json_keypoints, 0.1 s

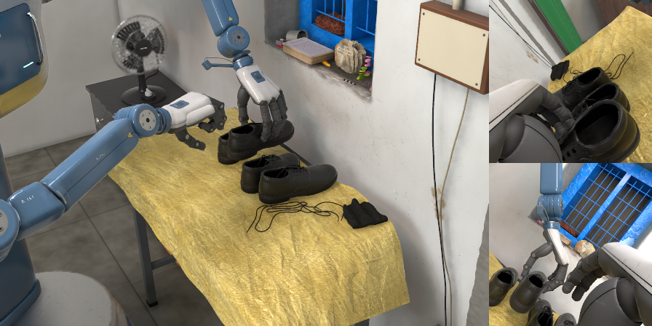R 547 263 947, 18 52 -84, 28 79 55, 51, tips 21 30 177, 34 103 178, 9 102 178, -14 57 94, -30 56 84. L 580 509 841, -3 -4 -100, -93 37 1, 68, tips 21 -18 177, 30 -107 178, 5 -109 178, -18 -107 173, -39 -104 155. Camera 1296 -1080 1758, -37 78 -51, 91 41 -4
{"right": {"points": [524.9, 201.1, 1047.7, 537.1, 235.1, 928.0, 556.7, 290.9, 966.7], "thumb": [21.5, 30.4, 176.7], "index": [33.6, 102.7, 177.6], "middle": [8.8, 102.0, 178.2], "ring": [-14.1, 57.1, 94.1], "little": [-30.0, 55.5, 84.4]}, "left": {"points": [583.2, 514.6, 960.8, 538.8, 525.9, 841.4, 620.7, 493.0, 840.5], "thumb": [21.3, -18.5, 176.7], "index": [29.7, -106.8, 178.3], "middle": [5.3, -109.2, 178.2], "ring": [-17.8, -106.8, 172.9], "little": [-38.8, -104.2, 154.9]}}

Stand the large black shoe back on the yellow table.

{"right": {"points": [524.6, 201.1, 1047.6, 536.9, 235.2, 927.8, 556.4, 290.9, 966.4], "thumb": [21.4, 30.6, 176.5], "index": [33.8, 103.0, 177.6], "middle": [8.7, 102.2, 178.1], "ring": [-14.1, 57.2, 94.3], "little": [-29.6, 55.5, 84.4]}, "left": {"points": [582.9, 515.2, 951.5, 545.5, 523.9, 832.0, 613.9, 496.9, 831.2], "thumb": [21.8, -60.7, 167.7], "index": [28.8, -82.2, 173.3], "middle": [5.5, -96.5, 174.4], "ring": [-17.3, -100.6, 171.9], "little": [-38.7, -104.1, 154.9]}}
